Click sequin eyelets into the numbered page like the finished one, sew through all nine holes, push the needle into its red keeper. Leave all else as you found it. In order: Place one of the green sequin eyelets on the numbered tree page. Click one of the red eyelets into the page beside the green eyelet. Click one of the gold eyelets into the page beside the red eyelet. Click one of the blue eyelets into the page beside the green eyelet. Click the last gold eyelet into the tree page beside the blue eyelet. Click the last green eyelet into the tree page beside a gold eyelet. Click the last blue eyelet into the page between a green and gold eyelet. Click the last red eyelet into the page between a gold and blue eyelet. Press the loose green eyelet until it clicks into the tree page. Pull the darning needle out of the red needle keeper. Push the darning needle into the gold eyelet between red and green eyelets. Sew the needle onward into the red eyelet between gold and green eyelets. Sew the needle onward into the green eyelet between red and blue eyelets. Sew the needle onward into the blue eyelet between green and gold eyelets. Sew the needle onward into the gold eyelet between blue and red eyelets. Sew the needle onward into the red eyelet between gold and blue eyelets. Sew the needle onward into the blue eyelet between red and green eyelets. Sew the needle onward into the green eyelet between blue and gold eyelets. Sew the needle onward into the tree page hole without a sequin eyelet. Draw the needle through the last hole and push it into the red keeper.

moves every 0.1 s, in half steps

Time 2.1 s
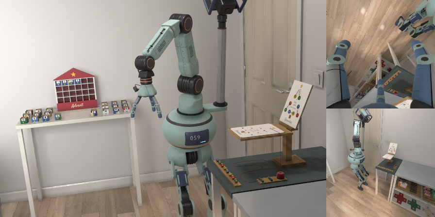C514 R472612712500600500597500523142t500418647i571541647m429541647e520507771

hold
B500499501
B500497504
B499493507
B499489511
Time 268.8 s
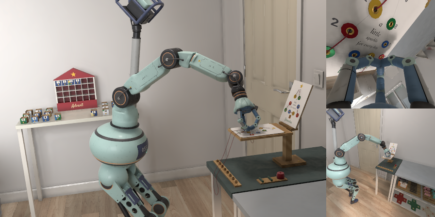C514 R586625654514580441518440422000t500493632i506503632m494503632e506549735

Rt500506496i490495492m510495492
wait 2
R500496503
R499494504
R498490509
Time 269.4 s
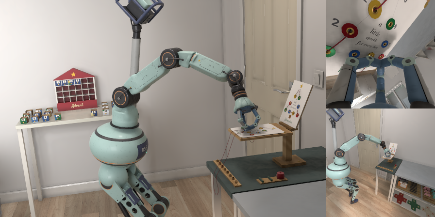C514 R586624655514580441518440422000t500494631i506504632m494503632e506548735

R498488512
R497484513
R493476518500498503500
R473464527506492508500
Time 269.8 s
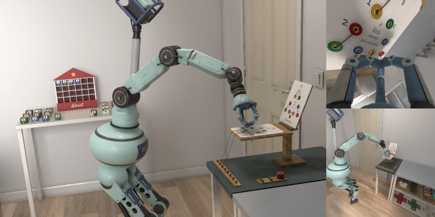C514 R585620658513580441519440422000t500494631i506504632m494503632e505545738

R447462532515484513500
R428476521523476516500
R421496507530468517500
R425502502531462513500
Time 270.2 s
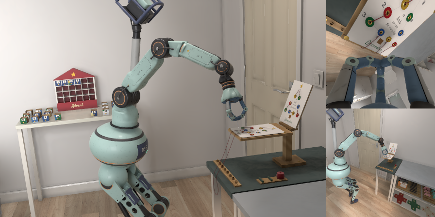C514 R571615663513589457539455420000t500494631i506504632m494503632e495534739

R432498503528460507500
R438492506524458499500
R447486508522458492500
R454478506516458487500
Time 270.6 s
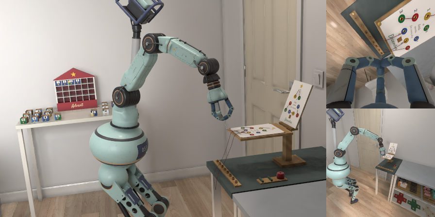C514 R557614664523595479563469429000t500494631i506504632m494503632e484528737

R459470502510458482500
R464462499504458477500
R467458496496460473500
R466452487490462471500
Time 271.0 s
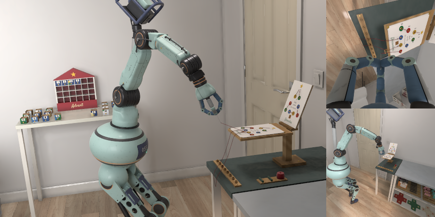C514 R550606664543590491576459450000t500494631i506504632m494503632e475522738

R464446480486464467500
R456442468480466465500
R443438455477468465500
R427442441479472469500
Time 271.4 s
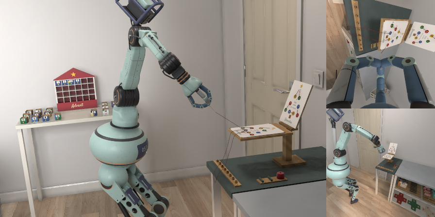C514 R540593658566575494572435477000t500494631i506504632m494503632e466519738

R412448431482476472500
R397462432489480475500
R387474439498482480500
R380478447501484483500
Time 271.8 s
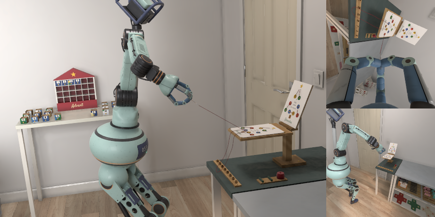C514 R521584645578562498562422493000t500494631i506504632m494503632e458522727

R375478456500484484500
R372478466498486483500
R373482474497490485500
R370488480496494486500
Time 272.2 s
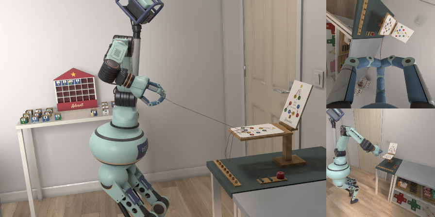C514 R490578635586551507551414500000t500494631i506504632m494503632e445528716

R371494486497498487500
R371502489498504490500i491494492m510496493
R370508493498506493500
R371514499499510494500
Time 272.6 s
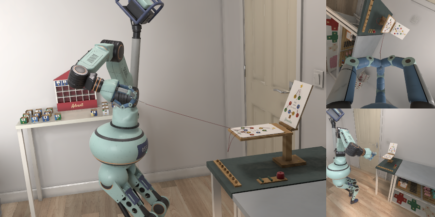C514 R461578632589544505544410502000t500494631i506504632m494503632e431533711

R370518503501514496500
R370522509500516497500
R372522513500516497500
R373522521500516497500
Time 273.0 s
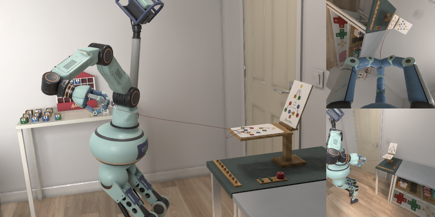C514 R432582634591542494541409497000t500494631i506504632m494503632e417536711

R376522527500516497500
R375522534500518497500
R376522539501518496500
R381522546498516496500
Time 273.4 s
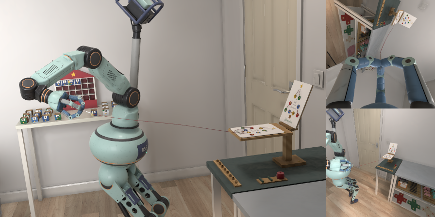C514 R404587640590539482538408491000t500494631i506504632m494503632e402538715

R387522551498516496500
R401518550498516496500
R422514544498512496500
R445510535500508497500
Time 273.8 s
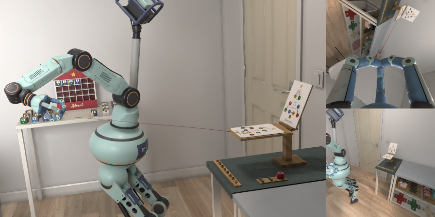C514 R381591651589535471533406489000t500494631i506504632m494503632e390541721

R464506522498506499500
R484504510
R495502503
hold
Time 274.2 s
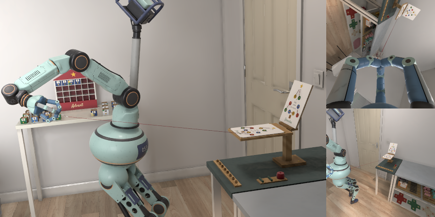C514 R377592654588534468532406489000t500494631i506504632m494503632e388542723

hold
R514500483500498500500
R535500464501492498500
R563500443501486498500
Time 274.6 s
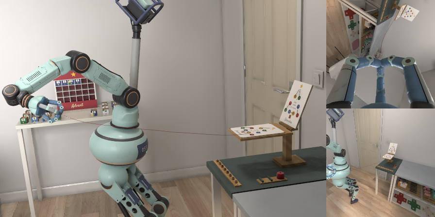C514 R380592650589534471532406489000t500494631i506503632m494503632e389543720

R586500428500484497500
R603500424500482497500
R612500429500480497500
R615502437498480496500
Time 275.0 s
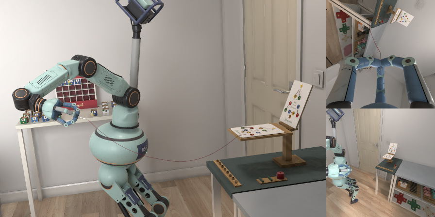C514 R405592633594532486532405494000t500494631i506503632m494503632e398548709

R618502443498480496500
R624504452498482496500
R626510465499484494500
R626514477499484494500
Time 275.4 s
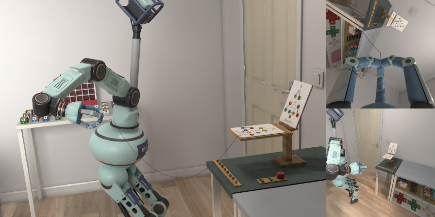C514 R433593624596529500529404499000t500494631i506503632m494503632e410552700

R628516487501486496500
R629520498500486497500
R631522508500486497500
R629522514500486497500
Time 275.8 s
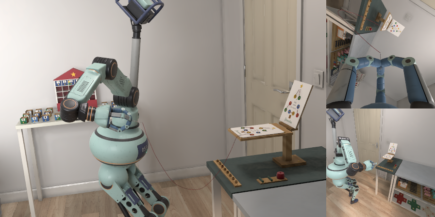C514 R462598625596526511526403502000t500494631i506503632m494503632e425551697

R624524520501488498500
R621530530515488507500
R614536538527490517500
R597538540536494525500
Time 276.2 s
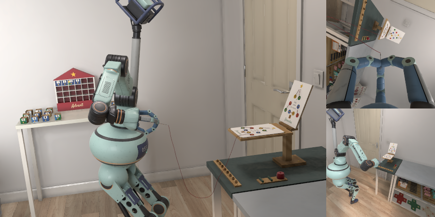C514 R488605633592531522534406491000t500494631i506503632m494503632e440548697

R580538538540496531500
R563536537539500535500
R554534535539502538500
R547532534538504539500
